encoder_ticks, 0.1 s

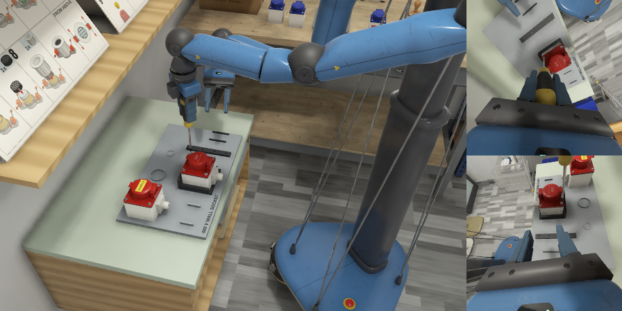R joints 46 -2 107 52 -108 93, 412 -315 163, 43 64 -64, 83 -55 0, 47. L joints -45 57 40 0 -97 50, 536 -240 241, 0 0 -100, -9 100 0, 30. Torso joints 845. Base. Camera 868 694 1025, -33 -64 -69, -89 46 -1
2566,2020,3260,2642,819,3112,47,1536,2699,2498,2048,946,2617,30,845,0,0,2048

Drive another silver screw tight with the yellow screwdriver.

2566,2020,3260,2642,819,3112,47,1536,2696,2503,2048,947,2925,0,845,0,0,2048
